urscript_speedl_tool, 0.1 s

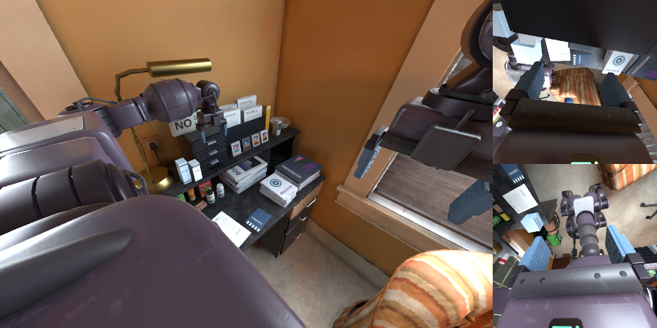R 219 158 163, 0 100 0, 66 0 -75, 94. L -141 321 632, 0 100 -1, 76 1 65, 94. Camera 774, 0 60 80, 100 0 0

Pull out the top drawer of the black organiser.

speedl(in_tool([0.000, 0.000, 0.000, 0.00, 0.00, 0.00]), a=5) # right
rq_move(0) # right
speedl(in_tool([0.005, -0.004, -0.001, 0.00, 0.00, 0.00]), a=5) # left
rq_move(0) # left
